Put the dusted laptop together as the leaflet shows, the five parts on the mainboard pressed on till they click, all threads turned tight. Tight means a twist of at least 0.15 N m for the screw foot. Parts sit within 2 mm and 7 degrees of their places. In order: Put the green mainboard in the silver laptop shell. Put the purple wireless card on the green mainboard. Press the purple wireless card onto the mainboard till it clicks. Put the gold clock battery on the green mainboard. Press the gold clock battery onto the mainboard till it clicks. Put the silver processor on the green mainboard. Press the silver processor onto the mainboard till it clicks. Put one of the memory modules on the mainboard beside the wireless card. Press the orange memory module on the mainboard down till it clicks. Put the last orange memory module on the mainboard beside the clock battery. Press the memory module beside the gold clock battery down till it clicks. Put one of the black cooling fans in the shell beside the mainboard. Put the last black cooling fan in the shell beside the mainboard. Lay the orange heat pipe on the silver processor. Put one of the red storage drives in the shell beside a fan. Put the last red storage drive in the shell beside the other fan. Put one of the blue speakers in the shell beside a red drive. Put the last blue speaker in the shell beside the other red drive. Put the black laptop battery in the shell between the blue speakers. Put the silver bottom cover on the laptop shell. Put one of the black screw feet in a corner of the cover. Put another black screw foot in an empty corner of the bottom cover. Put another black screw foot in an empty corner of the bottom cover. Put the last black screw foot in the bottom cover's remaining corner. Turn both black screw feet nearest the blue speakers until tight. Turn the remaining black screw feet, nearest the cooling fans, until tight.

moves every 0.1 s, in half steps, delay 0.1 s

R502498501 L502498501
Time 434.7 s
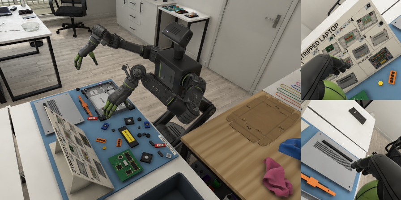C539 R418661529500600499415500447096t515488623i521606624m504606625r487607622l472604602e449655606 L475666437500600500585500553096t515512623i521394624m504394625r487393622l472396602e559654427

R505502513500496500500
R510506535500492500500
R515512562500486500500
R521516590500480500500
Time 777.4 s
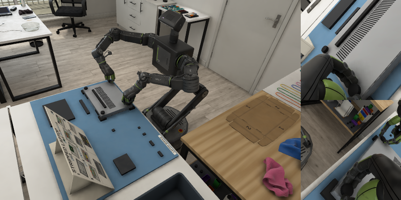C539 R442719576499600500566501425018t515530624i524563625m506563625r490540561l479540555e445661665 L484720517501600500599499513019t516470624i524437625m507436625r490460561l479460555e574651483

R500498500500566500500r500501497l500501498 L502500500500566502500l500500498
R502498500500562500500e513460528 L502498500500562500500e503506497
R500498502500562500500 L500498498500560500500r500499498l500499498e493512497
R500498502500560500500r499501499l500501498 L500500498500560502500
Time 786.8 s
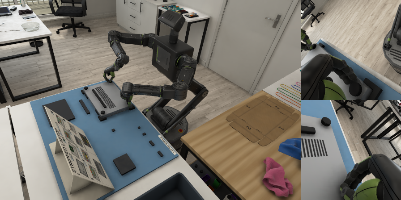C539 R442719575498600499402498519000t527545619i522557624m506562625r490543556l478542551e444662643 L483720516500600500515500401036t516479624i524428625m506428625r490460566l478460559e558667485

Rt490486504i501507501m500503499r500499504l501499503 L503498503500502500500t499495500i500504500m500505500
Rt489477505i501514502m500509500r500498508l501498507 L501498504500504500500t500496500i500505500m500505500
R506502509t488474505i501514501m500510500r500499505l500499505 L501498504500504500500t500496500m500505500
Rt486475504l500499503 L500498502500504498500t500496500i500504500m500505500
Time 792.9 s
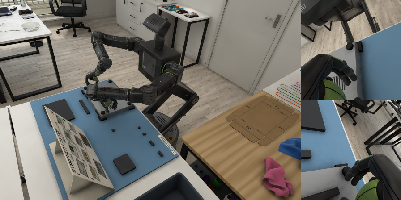C539 R412713544499600500402499518030t515525624i524570625m506569625r490540566l479539560e414655612 L454714485500600501440501420031t515476624i524430626m506430625r490460566l479461560e510663464

B534507501
B524505501
B512502500
hold
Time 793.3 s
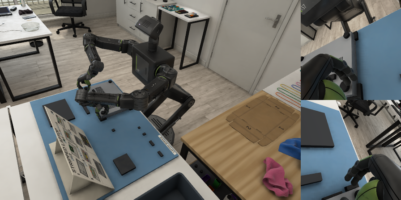C539 R405713536499600500402499518030t515525624i524570625m506569625r490540566l479539560e407655605 L446714477500600501441501419031t515476624i524430626m506430625r490460566l479461560e503663456

hold
hold
hold
hold
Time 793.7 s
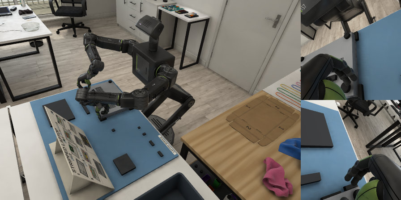C539 R405713537498600500402499518030t515525624i524570625m506569625r490540566l479539560e406655605 L447713478500600500441500420031t515476624i524430626m506430625r490460566l479461560e503663456

hold
hold
hold
hold
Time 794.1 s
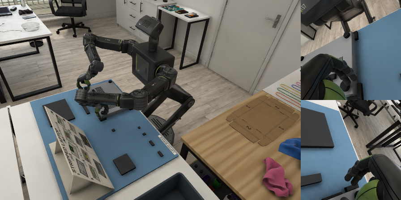C539 R405713537499600500402499518030t515525624i524570625m506569625r490540566l479539560e406655604 L447713477500600501441500420031t515476624i524430626m506430625r490460566l479461560e502663456

R500498502500498500500t500499500m500501500 L500498502500498500500
R500498502500490500500 L501498504500490500500
R501498506500478500500 L501498506500478500500
R502498510500462500500 L502498508500464500500
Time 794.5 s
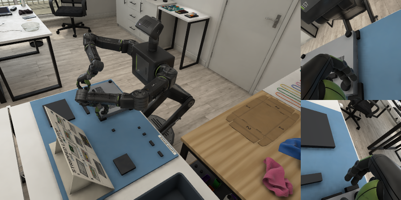C539 R405713537499600500401499513031t515524624i524570625m506570625r490540566l479539560e406655605 L446713478500600501445500416031t515476624i524430626m506430625r490460566l479461560e503663455

R502498510500450498500 L500498510500452500500
R501498512500444498500 L499498513500444500500e540500478
R501498512498442499500 L499498513500440500500e544496477
R501500512498440500500 L501498512500440500500e550496478
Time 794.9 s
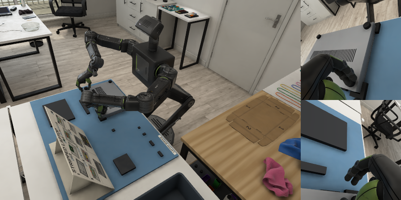C539 R405713539499600500403499475031t515524624i524570625m506570625r490540566l479539560e406655617 L446713480500600500479500402031t515476624i524430626m506430625r490460566l479461560e510664451

R501500512500440500500 L501498512500440500500e549496480
R501500512500440498500 L499498513500440500500e547496483
R501496512500440498500 L499496513500442502500e546492485
R499500513500442500500 L501498512500442502500e546490487
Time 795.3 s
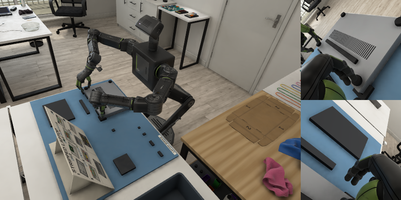C539 R404713541500600500424500435031t515524624i524570625m506570625r490540566l479539560e408657632 L446713483500600500524500403031t515476624i524430626m506430625r490460566l479461560e520663447

R499500513498442500500 L501498512500440500500e543488490
R498498511498440500500 L499498513500440500500e537482493
R498498511500440500500 L499500513500440500500e534478496
R498496511500440500500 L499498513500440500500e527470500
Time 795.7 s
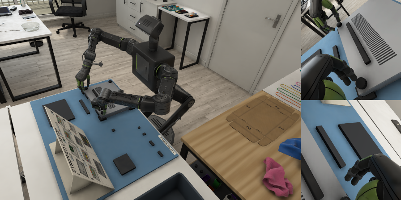C539 R404714544500600500459500409031t515524624i524570625m506570625r490540566l479539560e411659642 L445714485500600500563500423031t515476624i524430626m506430625r490460566l479461560e530660445

R499496513498440500500 L499496513500440500500
R499498513499440502500 L499496515500440500500
R499500513500440502500 L499498515500440500500
R498500511500440500500 L499498513500444500500
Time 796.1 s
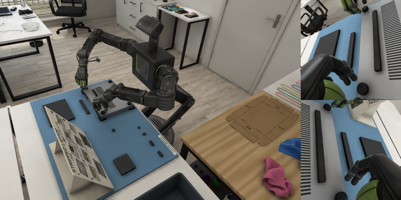C539 R403714546499600500502500400031t515524624i524570625m506570625r490540566l479539560e412661645 L445714488500600499591499458031t515476624i524430626m506430625r490460566l479461560e534653445

R500500510500440500500 L500500510500448500500
R500498510500442502500 L500504508500460502500
R500498510500448502500e490506476 L499506504502472501500
R500498508500460500500e494498481 L500504502502486500500
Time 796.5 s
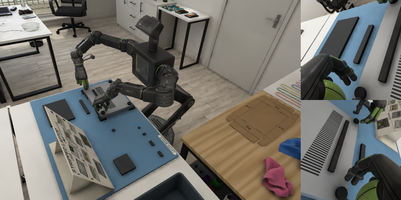C539 R403714549499600500544500410031t515524624i524570625m506570625r490540566l479539560e410664642 L445714490500600500599500490031t515476624i524430626m506430625r490460566l479461560e532648446

R501498506500472500500 L502502501500496500500e495494503
Le497492503
R500498500500496502500
R500500502 L502498500
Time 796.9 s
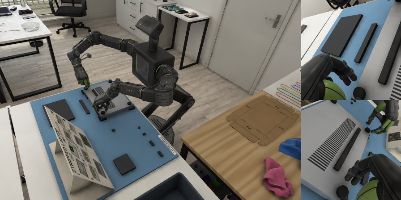C539 R403714550499600500559500419031t515524624i524570625m506570625r490540566l479539560e409664639 L445715490500600500600500494031t515476624i524430626m506430625r490460566l479461560e531648447

hold
hold
hold
R502498500 Le501516496
Le502536491
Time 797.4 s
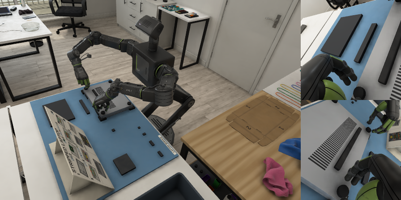C539 R403714550498600500559501419031t515524624i524570625m506570625r490540566l479539560e409664638 L445715490500600500600500494031t515476624i524430626m506430625r490460566l479461560e531648447

Le504550489
Le502552491
Le501554494
L502500501e503556493
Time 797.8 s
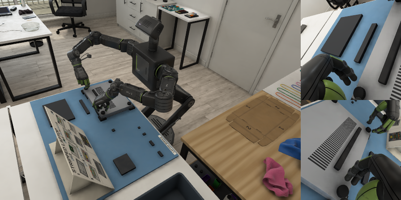C539 R403714550498600500559501419031t515524624i524570625m506570625r490540566l479539560e409664638 L444715490500600500600500494031t515476624i524430626m506430625r490460566l479461560e532657445

Le501556496
Re500500502 Le498550499
L502500500500500498500e496550501
Le495544503
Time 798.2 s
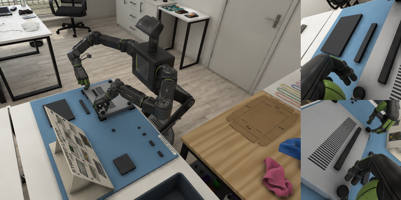C539 R403714550498600500559501419031t515524624i524570625m506570625r490540566l479539560e409664638 L445715490500600500600500494031t515476624i524430626m506430625r490460566l479461560e532668444

Re500502502 L502498500
hold
hold
hold
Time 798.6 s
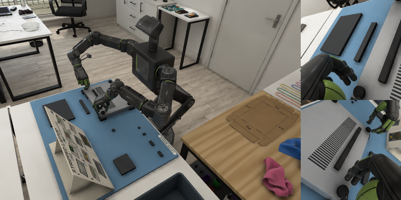C539 R403714550498600500559501419031t515524624i524570625m506570625r490540566l479539560e409664638 L445715490501600500600499494031t515476624i524430626m506430625r490460566l479461560e532675444

hold
R502508500 L502508501
R502518500500500498500 L504518501499500502500
R502520500 L504522501
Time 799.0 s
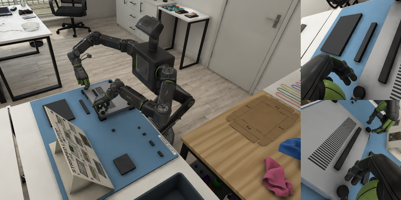C539 R403715549499600500559501419031t515524624i524570625m506570625r490540566l479539560e409665638 L445716490500600500600500494031t515476624i524430626m506430625r490460566l479461560e532676444

R502514500 L502518501
R502508500
L502500500
L502498500
